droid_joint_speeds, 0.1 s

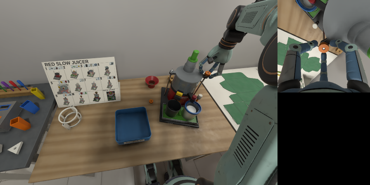R joints 29 15 80 6 74 -30, 449 -232 258, 0 0 -100, 100 0 0, 38, tips 0 -27 146, 24 14 146, -24 14 146. Torso joints 160. Base. Head -8 51. Camera 56 200 644, 62 -9 -78, -14 -99 0

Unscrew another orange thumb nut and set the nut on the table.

[-0.03, -0.02, 0.02, -0.05, -0.03, 1.81, 0.78, 0.000, 0.044, 0.000, -0.045, -0.030, 0.001, 0.051, -0.031, 0.000, 0.000, 0.000, 0.000, 0.00, 0.00, 0.00]
